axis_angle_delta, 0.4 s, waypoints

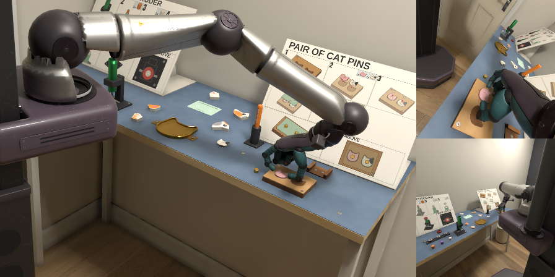R 547 -206 12, -6 5 -100, -31 95 7, 22, tips 17 22 106, 17 73 108, 6 44 65, -10 42 59, -22 41 53. Base. Camera -332 -904 675, 59 66 -47, 78 -61 11

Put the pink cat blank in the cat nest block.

position: 0.0 0.2 1.9; rotation: 0.91 0.32 0.25 0.1; gripper: 2.6; thumb: -0.1 -0.4 0.2; index: 0.0 0.0 0.0; middle: 0.0 0.0 0.0; ring: 0.0 0.0 -0.1; little: 0.0 0.0 0.0
base: 0.0 0.0 0.0
